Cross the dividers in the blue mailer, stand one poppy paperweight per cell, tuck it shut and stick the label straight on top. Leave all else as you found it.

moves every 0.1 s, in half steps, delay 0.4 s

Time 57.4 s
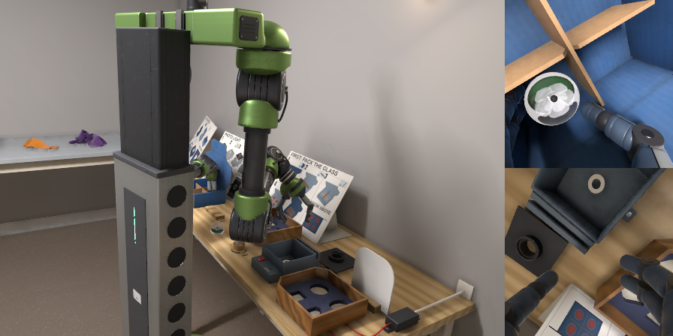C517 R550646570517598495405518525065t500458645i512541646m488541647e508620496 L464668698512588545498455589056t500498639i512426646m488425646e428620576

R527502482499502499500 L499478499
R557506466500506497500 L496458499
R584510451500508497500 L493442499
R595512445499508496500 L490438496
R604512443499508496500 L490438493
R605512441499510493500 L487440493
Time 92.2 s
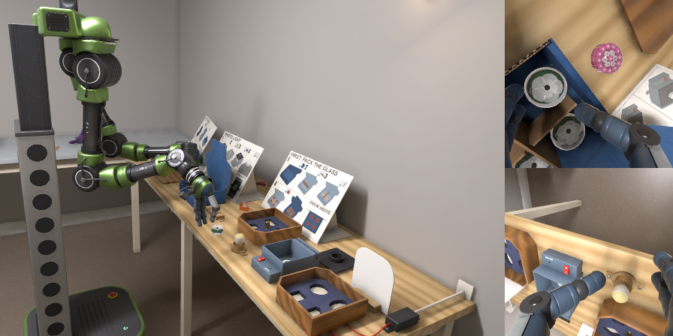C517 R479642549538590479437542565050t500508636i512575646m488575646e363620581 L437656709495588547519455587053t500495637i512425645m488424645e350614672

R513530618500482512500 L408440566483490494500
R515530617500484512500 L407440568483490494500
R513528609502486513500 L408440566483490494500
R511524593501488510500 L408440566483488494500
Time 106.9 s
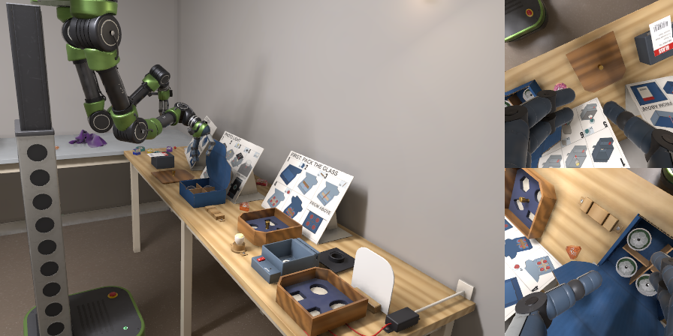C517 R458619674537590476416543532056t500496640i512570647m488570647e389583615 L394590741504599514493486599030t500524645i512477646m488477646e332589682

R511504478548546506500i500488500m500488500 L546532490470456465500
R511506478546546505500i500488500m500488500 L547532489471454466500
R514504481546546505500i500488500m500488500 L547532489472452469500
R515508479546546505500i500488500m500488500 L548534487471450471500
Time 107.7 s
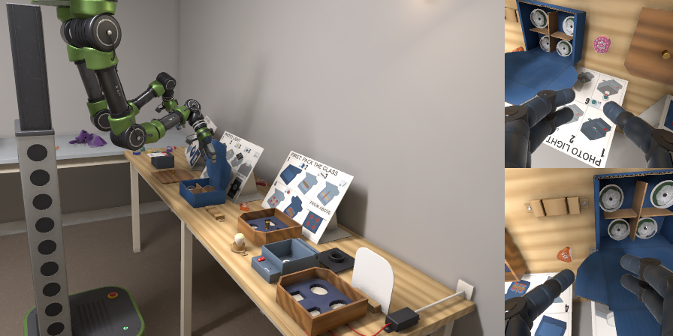C517 R462623667528595516450500587047t500476645i512540646m488540647e390586603 L413602738545589493445534576030t500524645i512477646m488477646e335588686

R512504484545546511500t500499500i500498500m500498500 L548532487471444487500
R511498486541548513500t500505499i500495499m500495499 L547530489471444490500
R512496488539550517500t500511496i500488497m500488497 L547530489471444494500
R513492494535552519500t500499500i500499500m500499500 L547530489469444497500
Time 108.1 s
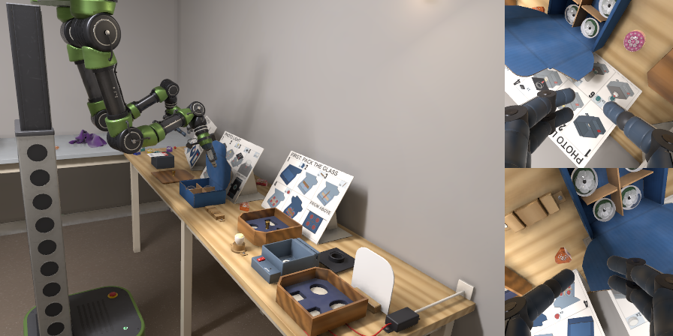C517 R465625664531588536477470593033t500476645i512526647m488526647e389588597 L423609736559580495430554547030t500524645i512477646m488477646e335588686

R516492500531554521500t500494502i500502501m500502501 L547528489468444499500
R521492508530554523500 L547528489468444499500
R527496517528554527500 L546528490469444500500
R532498524526554527500t500498500 L547530489469444500500
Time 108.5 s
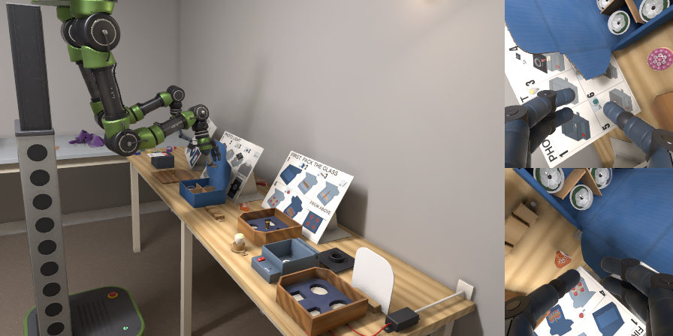C517 R468624662538579548514444582016t500485643i512519645m488519645e388589592 L433615734564576503423564505030t500524645i512477646m488477646e340587688

R537502532524554529500 L547528489469444500500
R539502536523552531500 L544526489469448500500
R540502538522552532500 L527518493479464499500
R538502537521550531500 L512506496
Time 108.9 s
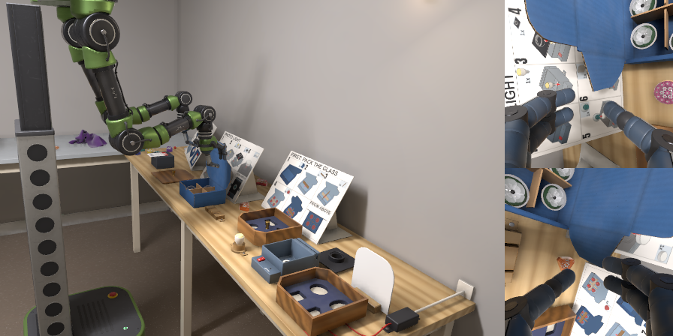C517 R473624665542577548548436560029t500476646i512523646m488523646e393588595 L442621732562578511429561465030t500524645i512477646m488477646e346584691

R524502526515534521500
hold
L497498498500500500500
hold
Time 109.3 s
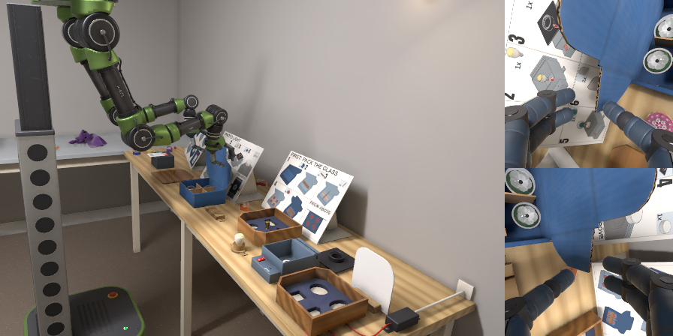C517 R480625672542579545573441534030t500476645i512523646m488523646e400585599 L448625731558580515440555441030t500524645i512477646m488477646e350583692

R498498499500500500500
hold
hold
hold
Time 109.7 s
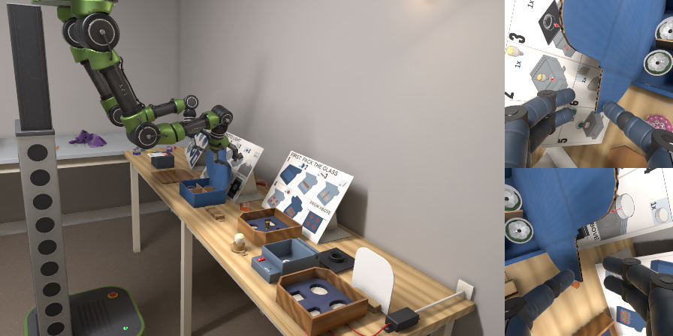C517 R482625674542579544580445523030t500476645i512523646m488523646e404583602 L448625731559580515441555441030t500524645i512477646m488477646e350583692

hold
hold
hold
hold
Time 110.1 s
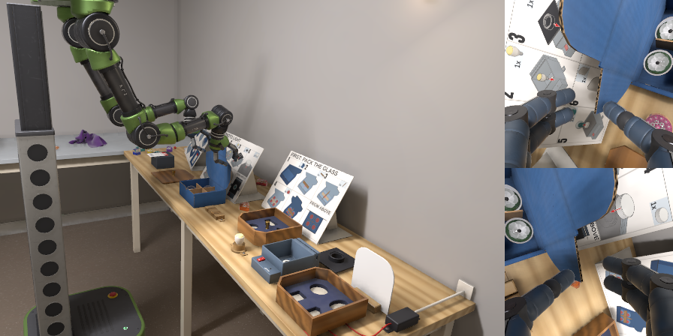C517 R482625674542579544580445523030t500476645i512523646m488523646e404583602 L448625731558580515441555441030t500524645i512477646m488477646e351583692

R500514500497500505500t500505500i500496500m500496500 L500514500495500504500t500496500i500504500m500504500
R502530501495502511500 L503532499492500509500
R502548501493502515500i500496500m500495500 L502550501490498513500t500496500i500505500m500504500
R503560499493500515500t500505500i500496500m500495500 L502560501492498514500t500496500i500505500m500504500
R501564498492500514500t500505500i500496500m500496500 L499564502493500512500t500496500i500505500m500504500
R498560496494500510500t500505500i500496500m500495500 L497558501494500510500t500496500i500505500m500504500
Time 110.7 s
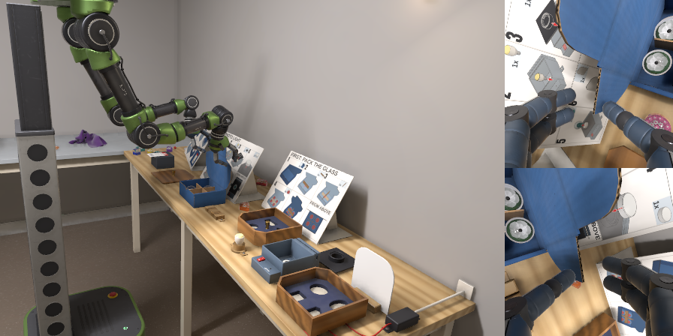C517 R482626674540581543581447524026t500478645i512522646m488521646e404583602 L448626731557581514440553440027t500522645i512479646m488478646e351582692

R497542498496500507500t500505500i500496500m500495500 L496542500t500496500i500505500m500504500
R495526497500502504500t500505500i500496500m500495500 L495524497499498502500t500496500i500505500m500504500
R490510494507512504500t500505500i500496500m500495500 L490510494495488497500t500496500i500505500m500504500
R480502490512524507500t500505500i500496500m500495500 L482502487487476494500t500496500i500505500m500505500
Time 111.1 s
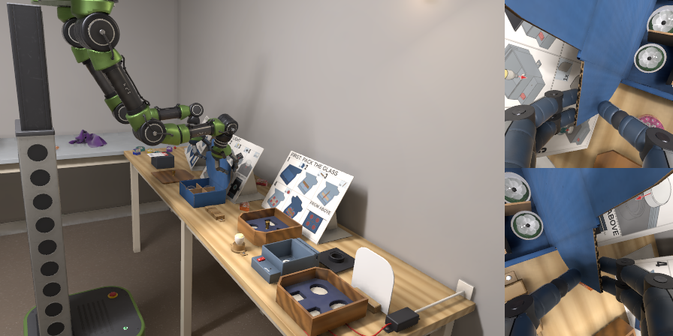C517 R482638674533586539586455525015t500484645i512517646m488516646e409581605 L449638731551586509436544437017t500517645i512484646m488483646e355580695

R471500487520540512500t500502500i500496500m500499500 L475500480478462489500t500496500i500505500m500505500
R462500486526550516500t500499500i500496500m500500499 L470502472474450484500t500496500i500505500m500501500
R457502490527556517500i500496500m500500499 L470502468473444483500t500496500m500499500
R454504495530556516500i500495500 L474502463471442482500t500495498i500504498m500507497
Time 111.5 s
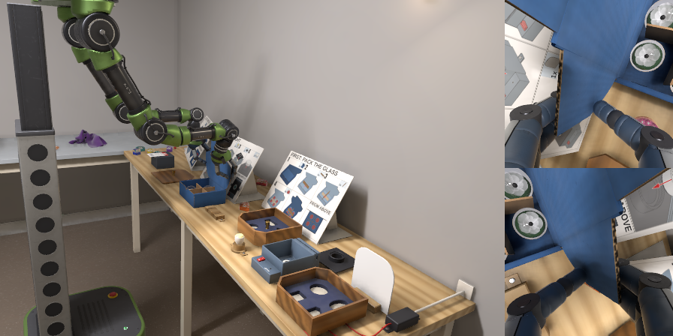C517 R481642674532586539588458521005t500489645i512512646m488511647e410580605 L448643731549586509439542433007t500513645i512490647m488487647e356579695

R455504501530558516500t500501500i500498500 L479504461471442482500t500484491i500513493m500520491
R457506505529558513500t500513494i500493496m500488495 L483504459474442482500t500475484i500521488m500530485
R459506510528558512500t500524487i500485491m500478490 L488504458474442482500t500473482i500521487m500532483
R458506514528558512500t500529481i500478487m500469484 L494504456476442481500i500522487m500530484
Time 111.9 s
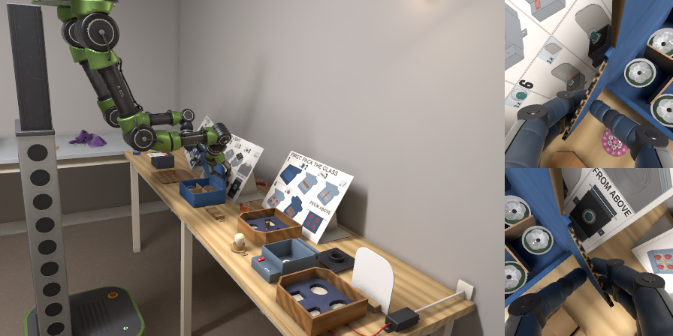C517 R475643672536584541593466487005t500489646i512508646m488515647e401585598 L443643726554584512467534412002t500509645i512494647m488485648e346584691

R461506521528560512500t500525483i500476486 L500504458476442481500t500475484m500527486
R464506525526558511500t500523485i500474485m500474487 L506506459478442482500i500524486m500525488
R470504526523552509500i500472484m500477489 L509506466482448484500i500526485m500523489
R477504523519540507500i500471483m500479490 L509504473485458486500
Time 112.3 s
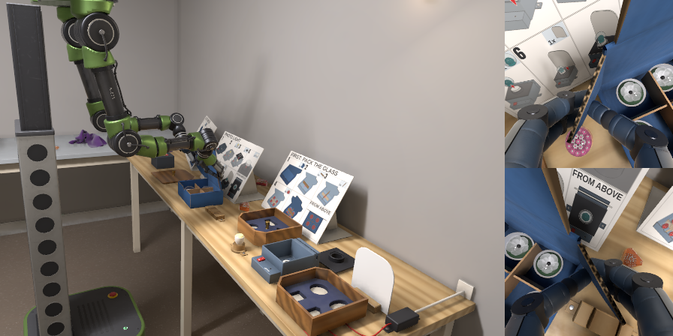C517 R468644673544580540583479449000t500495643i512507646m488514647e390589591 L441644719557580519504520402000t500506643i512495646m488490646e335589684

R484502518512524503500i500470483m500480491 L508502484492476490500
Li500529483m500519490
hold
Ri500469482m500481491 L503500495501502498500
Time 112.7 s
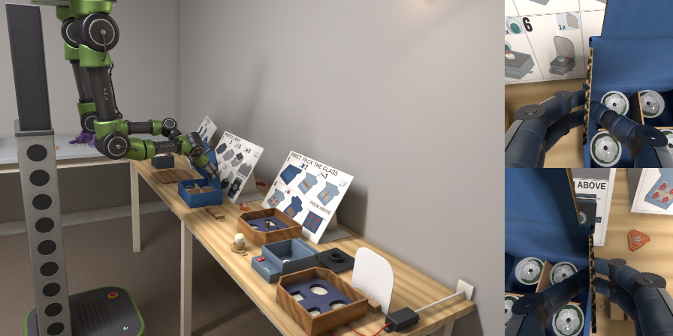C517 R463645676553577534558496419000t500496643i512510646m488509645e380590585 L441645713556578530543504410000t500506643i512492647m488494645e325590677

hold
hold
R494502506501498498500 L502502497502504497500
R489506503507504488500 L493506496508510486500
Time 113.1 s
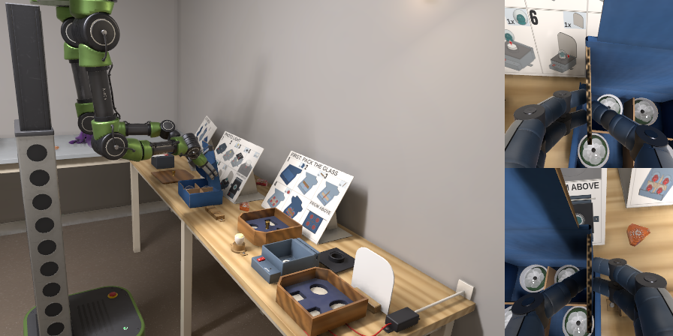C517 R463645677555577533553498415000t500496643i512510646m488508645e379591584 L442645712556577531548501412000t500506643i512492647m488494644e323591677

R482510496514508473500 L485512493516516474500i500530482m500518491
R474518493519506460500i500468481 L480520488521516461500
R472522492524502454500 L479526485525510455500
R475522492522500457500 L481526486524504456500
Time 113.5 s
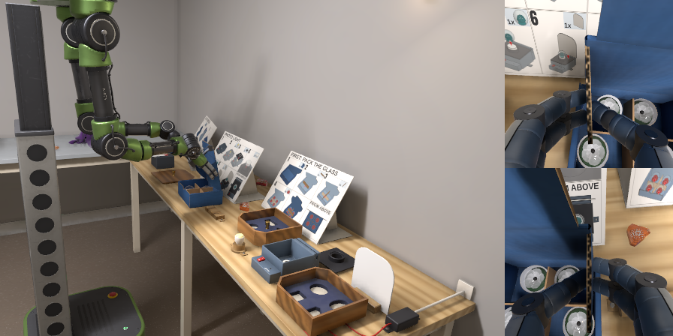C517 R463645677556576533553498415000t500496643i512510646m488508645e379591584 L442645712557576532548501412000t500506643i512491647m488494644e323591676

R479520492518498462500 L484522488520502463500
R484516495514498466500 L489520491519504469500i500531481m500517492
R484518495513498468500 L491520492519504469500
R486518496511496467500t500523485i500468480m500482492 L491520492520504470500
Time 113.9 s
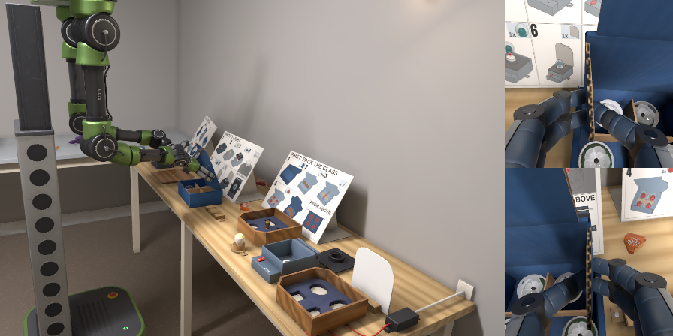C517 R459647675573557539548498412000t500495643i512510646m488508645e372591577 L438648711574557536543502410000t500506643i512491647m488494644e315591673

R488518497509494466500 L490518494522506471500
R490516497509494466500 L491518495522506471500
R490516497510494464500 L493518496524506472500
R493516496510496461500 L493518496525506471500i500532481m500516493
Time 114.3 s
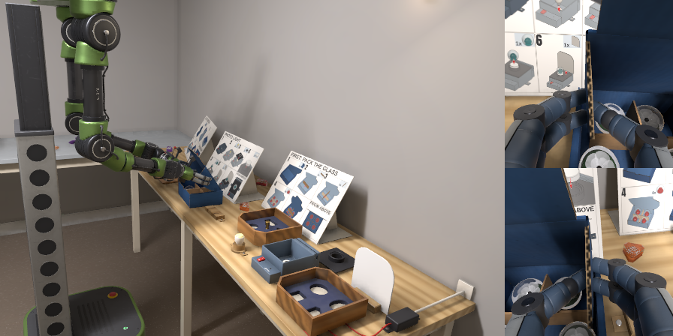C517 R456651674582538543548497412000t500495643i512509646m488508645e370591574 L436652710583538541543503410000t500506643i512491647m488494644e312591672

R495512497507498469500 L495512497522504476500
hold
Rm500484493
R499494502501498494500
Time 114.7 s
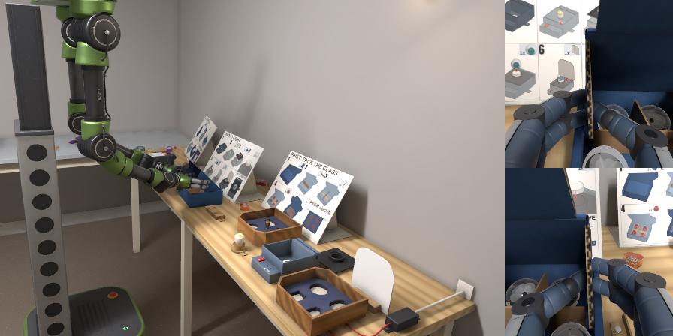C517 R455655672587517547549492413000t500495643i512509646m488508645e373591577 L434656709589517542542507409000t500506643i512491647m488494644e316591674

hold
Rt500523486i500468479
Rt500521487i500471483m500486494 Li500532479m500516493
Rt500510495i500486493m500493498
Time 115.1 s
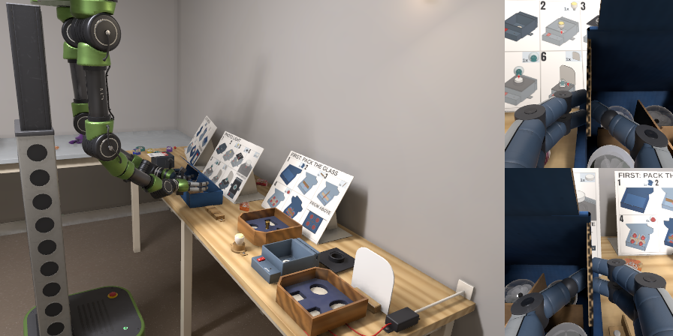C517 R454656672587510547548490413000t500495643i512509646m488508645e374591579 L433658710590510543542509410000t500506643i512492647m488494644e319591675

R500494500t500499500i500501500m500500501
Rt500498500i500502500m500502500
R501494498t500498500i500503500m500503500
R493494493498500499500t500497500i500503500m500503500
R478494486498500503500t500488501i500509500m500511500
R456492476496500507500t500480502i500517500m500519501
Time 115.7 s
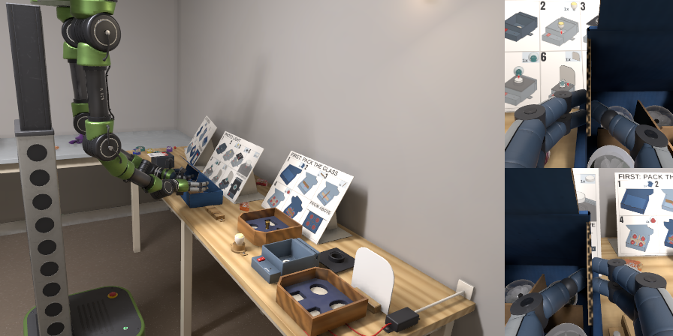C517 R454656672587510548548490413000t500494643i512510646m488508645e374591579 L433657709590510543542509410000t500506643i512492647m488494644e319591675

R436490466495500511500t500480501i500516500
R436486452492498516500t500487501
R451482435488498523500m500505500
R469474439486494519500t500497500 Lt500475484i500532478m500515494
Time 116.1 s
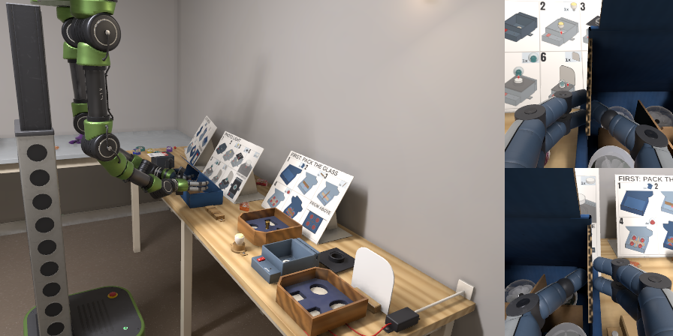C517 R453655671587510548549490413008t500489644i512514646m488513645e373591578 L433657709590510543542509410000t500506643i512492647m488494644e319591675

R482466456484490511500i500501500
R488462474482484506500
R488460481482482503500
R480452488477476500500
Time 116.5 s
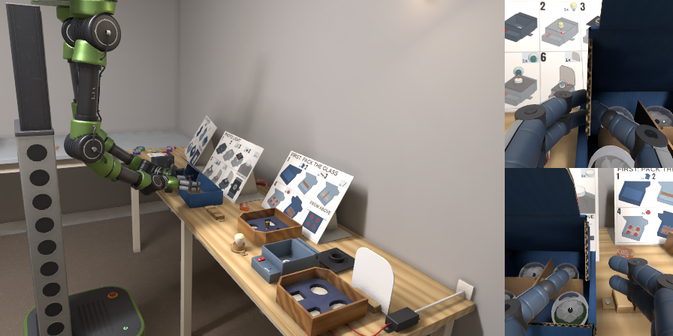C517 R442652661585523548551490415043t500469646i512530647m488530646e360588561 L433657709590510543542509410000t500506643i512492647m488494645e319591675

R463434499471464494500
R453418509465454488500
R451412515463448484500
R459416522461446483500
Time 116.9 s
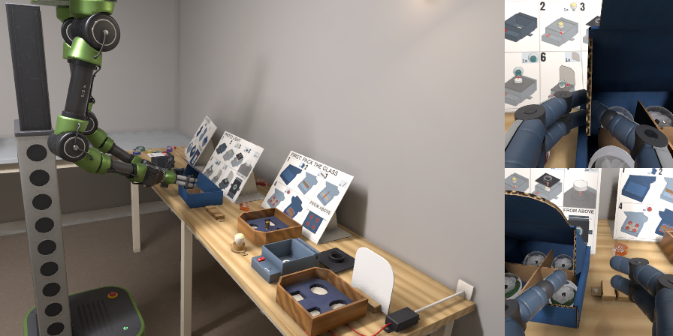C517 R440646657580531552558485420045t500468645i512530647m488530646e354586558 L433657709590510543542509410000t500506643i512492647m488493645e319591675

R473426533463446484500
R492440544462446486500
R508454556462444486500 Li500533477m500515494
R522464567463444484500
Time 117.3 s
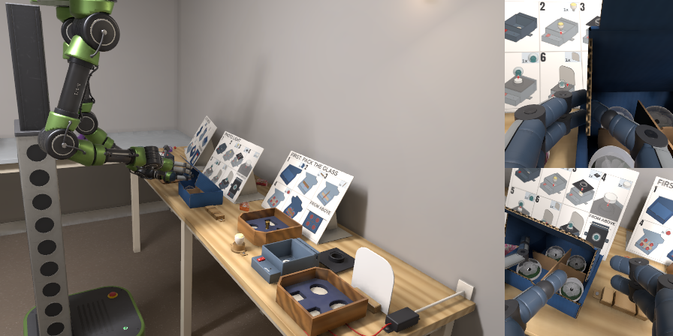C517 R432633658566538564575467442045t500468645i512531647m488530646e348584555 L433657709590510543542509410000t500506643i512492647m488493645e319591675

R534472575463444484500
R541480579463446484500
R541486579462446486500
R530500565467454489500
